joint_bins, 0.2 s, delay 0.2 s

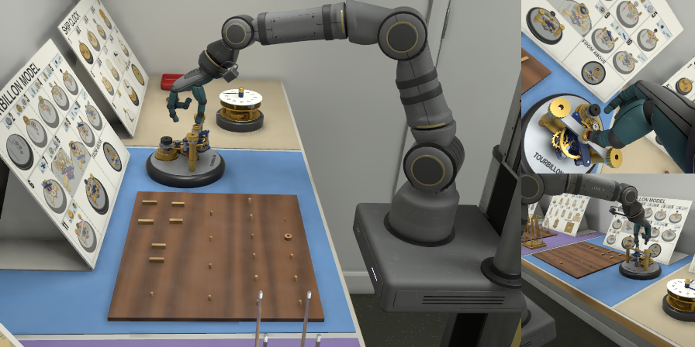R joints 31 17 15 87 4 41 -14, 558 -134 973, -1 0 -100, 99 -11 -1, 21, tips 12 16 105, 12 62 105, 6 36 62. Torso joints 435. Base. Camera 509 1034 1477, -9 -88 -47, -100 6 6

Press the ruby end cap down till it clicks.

129 117 128 121 131 146 128 69 128 130 127 128 128 128 128 128 128 128 128 128 128
